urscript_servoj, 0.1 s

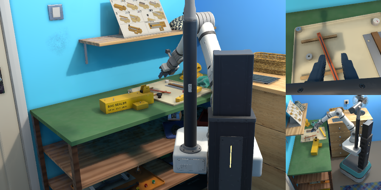R joints -25 32 98 -109 -15 -83, 680 345 119, 53 51 -68, 69 -73 -1, 30. Torso joints 388. Base. Camera -1305 112 624, 94 17 -30, 17 -98 -5
servoj([-0.4328, 0.5559, 1.7052, -1.9047, -0.2562, -1.4457])
rq_move(185)
set_torso([0.388])
set_base([0.000, 0.000, 0.0000])

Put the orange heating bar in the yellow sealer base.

servoj([-0.4415, 0.6894, 1.5186, -2.0817, -0.4119, -1.3906])
